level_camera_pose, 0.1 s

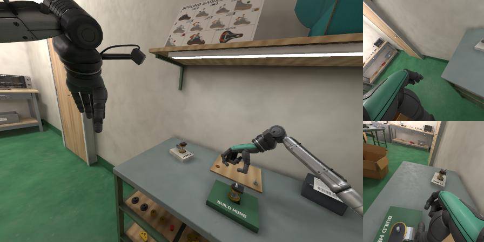R 243 310 429, -27 91 -30, -71 2 70, 20, tips 17 22 107, 17 71 108, 6 43 74, -10 40 66, -22 39 60. L -219 115 324, 0 100 0, 51 0 -86, 96, tips 15 12 123, 21 -106 124, 4 -106 125, -13 -107 122, -28 -104 102. Base. Camera 1280, 3 27 96, 99 -10 0
R561578357473591470429502570020t500500500i500500500m500500500r500500500l500500500 L445529331500600500551500414096t500500500i500500500m500500500r500500500l500500500 B500500500

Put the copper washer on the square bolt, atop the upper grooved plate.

R561582372466592479449500586019t500501500i500499500r500500501l500499499
